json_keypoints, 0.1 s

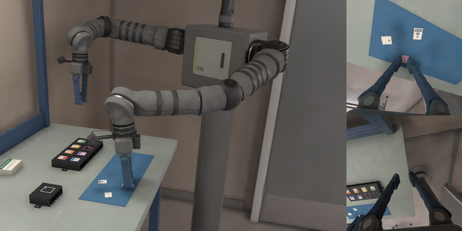R 488 -375 979, 0 0 -100, -87 -49 0, 28. L 669 114 867, -7 7 -99, -74 -67 0, 15. Camera 1305 779 1404, -74 -59 -32, -64 77 6
{"right": {"points": [487.5, -374.7, 1098.9, 508.5, -363.2, 978.9, 466.7, -386.5, 978.9]}, "left": {"points": [677.7, 104.9, 985.9, 656.5, 102.0, 866.6, 682.3, 125.5, 866.5]}}

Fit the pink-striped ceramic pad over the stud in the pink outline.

{"right": {"points": [487.8, -374.7, 1098.7, 508.9, -363.2, 978.7, 467.0, -386.5, 978.7]}, "left": {"points": [677.8, 104.8, 987.9, 658.4, 103.6, 868.5, 680.6, 123.8, 868.5]}}
